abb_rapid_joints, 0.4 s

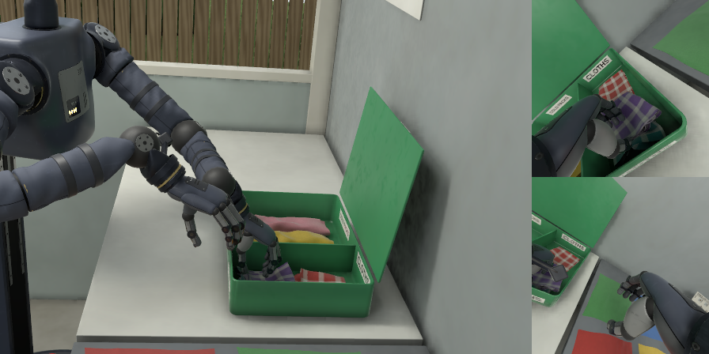R joints 40 70 -37 125 47 -66 45, 522 -298 248, 18 2 -98, 98 8 18, 51, tips 15 14 124, 21 80 125, 4 80 125, -13 80 122, -27 82 109. L joints 52 -1 -71 73 15 -86 76, 572 -73 59, -5 -1 -100, -98 -18 5, 32, tips 15 -24 125, 21 -70 125, 4 -70 125, -12 -70 122, -28 -72 109. Torso joints 746. Base. Camera 746 -1334 832, -12 91 -39, 98 17 8
T_ROB_R: MoveAbsJ [39.5,69.9,-37.3,124.8,47.3,-66.4,45.1], vmax, fine, tool0;
T_ROB_R: g_MoveTo 51.1;
T_ROB_R: Set_thumb [15.1,13.8,124.2];
T_ROB_R: Set_index [20.8,79.8,125.1];
T_ROB_R: Set_middle [4.0,80.1,125.2];
T_ROB_R: Set_ring [-12.5,80.1,121.6];
T_ROB_R: Set_little [-27.5,82.4,109.0];
T_ROB_L: MoveAbsJ [52.0,-1.0,-70.7,72.8,14.8,-85.8,76.0], vmax, fine, tool0;
T_ROB_L: g_MoveTo 31.7;
T_ROB_L: Set_thumb [15.2,-23.7,124.8];
T_ROB_L: Set_index [20.9,-70.4,125.0];
T_ROB_L: Set_middle [3.9,-70.3,125.5];
T_ROB_L: Set_ring [-12.3,-70.5,121.6];
T_ROB_L: Set_little [-27.6,-72.3,109.1];
Set_torso [746.3];
Set_base [0.0,0.0,0.0];

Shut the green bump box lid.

T_ROB_R: Set_index [20.7,79.9,125.1];
T_ROB_R: Set_ring [-12.5,80.2,121.7];
T_ROB_R: Set_little [-27.9,82.1,108.9];
T_ROB_L: MoveAbsJ [53.5,-0.7,-69.3,75.9,15.6,-89.4,75.1], vmax, fine, tool0;
T_ROB_L: g_MoveTo 31.5;
T_ROB_L: Set_thumb [15.0,-23.4,124.4];
T_ROB_L: Set_index [20.7,-71.0,125.7];
T_ROB_L: Set_middle [4.3,-71.1,125.4];
T_ROB_L: Set_ring [-12.1,-71.0,121.4];
